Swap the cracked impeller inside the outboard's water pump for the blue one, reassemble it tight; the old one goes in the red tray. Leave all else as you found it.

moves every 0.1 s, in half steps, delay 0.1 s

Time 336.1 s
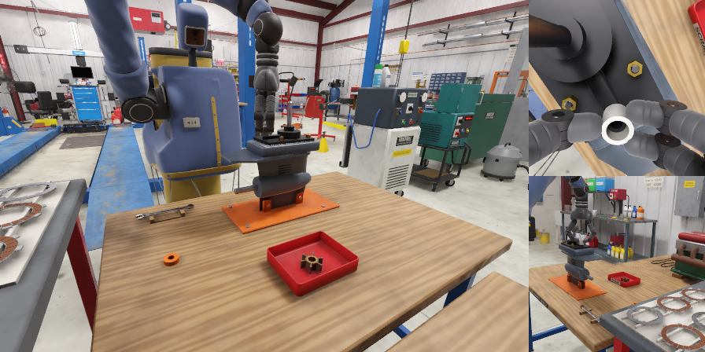C520 R503528429500600499493499400019t500476659i515517660m485518660e397399428

Rt500496500i500504500m500504500
Rt500492500i500510500m500510500
Ri500511500m500511500
hold
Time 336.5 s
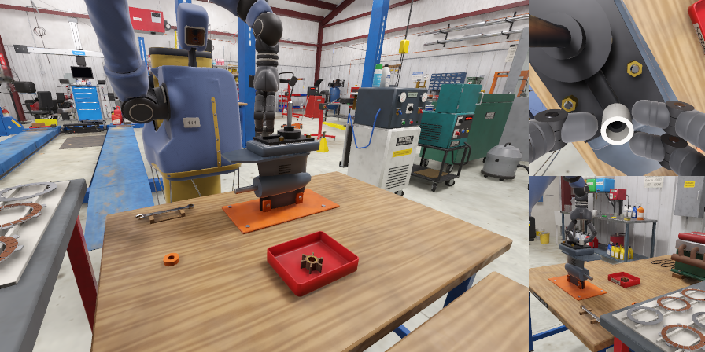C520 R503528429500600499493499400034t500469659i515526660m485526660e397399428

hold
hold
R501490503
R498478503
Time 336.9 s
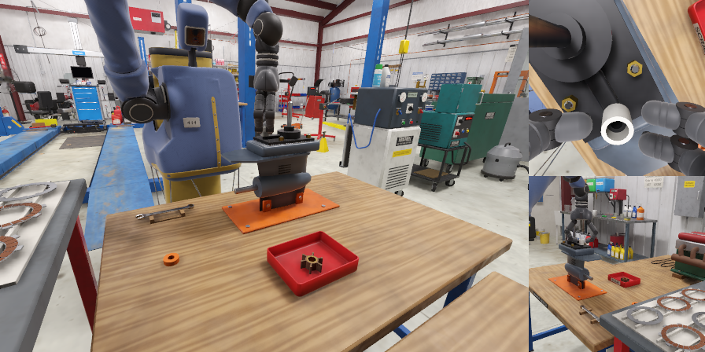C520 R503527429500600499493499400040t500467659i515530660m485531660e397398428

R496462502
R496448500
R486452485500502500500
R470470464
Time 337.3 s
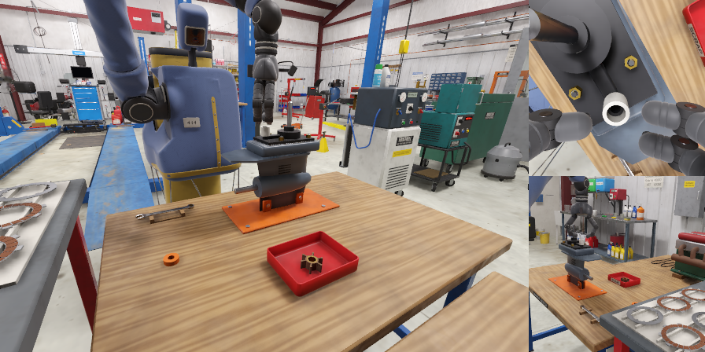C520 R502519429500600499493499400040t500467659i515530660m485531660e394396430

R452496443502502501500e452516466
R437514428500504500500e444532445
R430530421499506502500
R430538424499506502500
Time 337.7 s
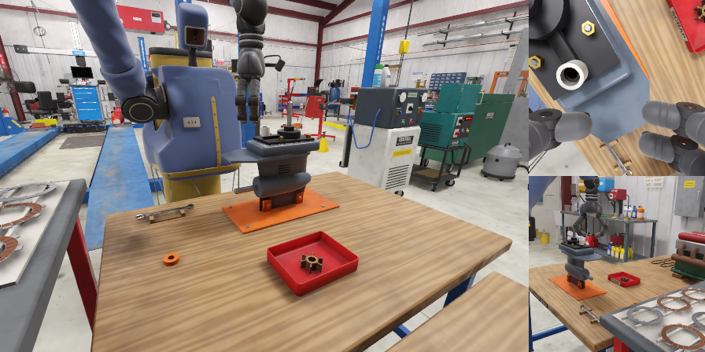C520 R491520415501600500490500400040t500467659i515530660m485531660e384399425

R433544428499506502500e446544444
R435548429497506501500e445556434
R434554426497506501500e449552444
R436556430499506502500e453548453
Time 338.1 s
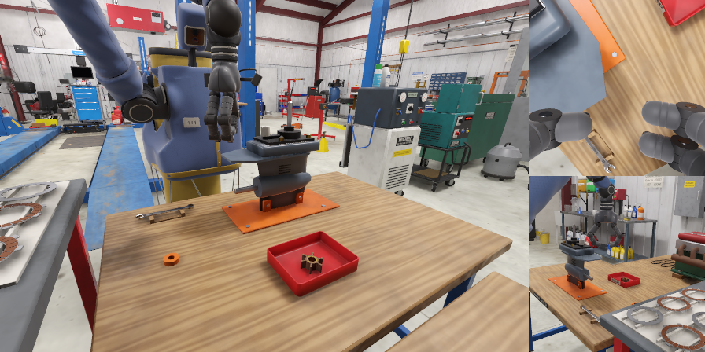C520 R477530399500600500486500401040t500467659i515530660m485531660e372407414

R439560433499506502500e451566440
R441564434499508502500e451570440
R443568433498506499500e450578437
R446572437497506501500e453580441
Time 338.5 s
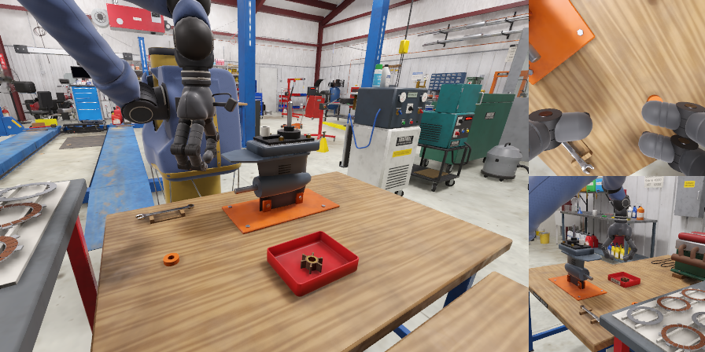C520 R463545383500600501481501402040t500467659i515530660m485531660e359424399

R447578443497506501500e460572452
R452582447497506501500e466568458
R459586454497506501500e466584451
R464594461e473588450
